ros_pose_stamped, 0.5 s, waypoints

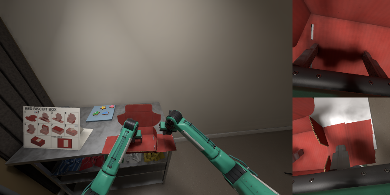R 593 -191 954, 28 11 -95, -8 -99 -14, 0. L 603 34 876, 14 -1 -99, -8 -100 0, 99. Base. Camera 140 -11 1544, 85 -9 -52, -11 -99 0
right_pose: {position: {x: 0.5934, y: -0.1909, z: 0.9543}, orientation: {x: -0.987, y: 0.050, z: -0.137, w: 0.063}}
right_gripper: {position: 0.0000}
left_pose: {position: {x: 0.6028, y: 0.0340, z: 0.8758}, orientation: {x: 0.997, y: -0.039, z: 0.069, w: 0.002}}
left_gripper: {position: 0.0995}
base: {forward: 0.0000, left: 0.0000, turn_left: 0.000}

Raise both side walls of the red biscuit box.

right_pose: {position: {x: 0.5992, y: -0.2120, z: 0.8809}, orientation: {x: -0.989, y: 0.046, z: -0.139, w: 0.034}}
right_gripper: {position: 0.0005}
left_pose: {position: {x: 0.6030, y: 0.0351, z: 0.8620}, orientation: {x: 0.997, y: -0.039, z: 0.068, w: -0.003}}
left_gripper: {position: 0.1003}
